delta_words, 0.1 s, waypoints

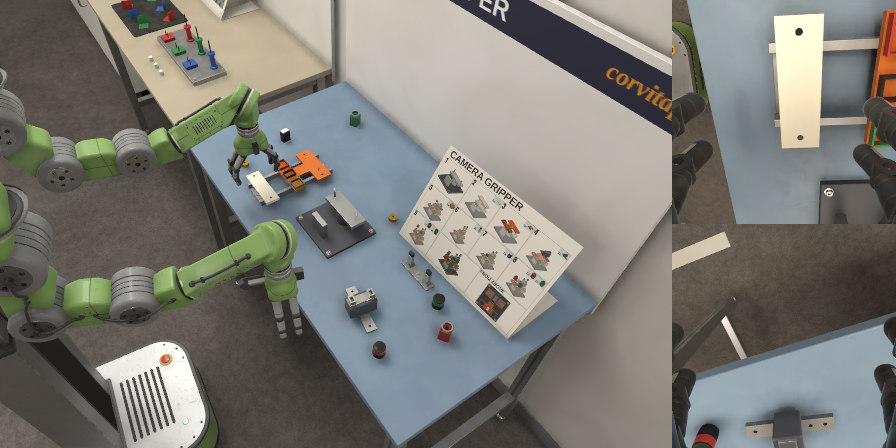R -135 1060 637, 0 100 0, -26 0 97, 126, tips 18 -74 147, 18 74 147, -18 74 147, -18 -74 147. L -253 1066 1103, -1 100 0, 88 1 48, 103, tips 18 60 147, 18 -59 147, -18 -59 147, -18 59 147. Base. Camera 1174, -1 77 64, 100 1 0

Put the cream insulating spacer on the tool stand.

R left 1 L right 10 down 12 away 6 ccw 4 tipright 1 open 1t500499500i500500500m500500500r500501500
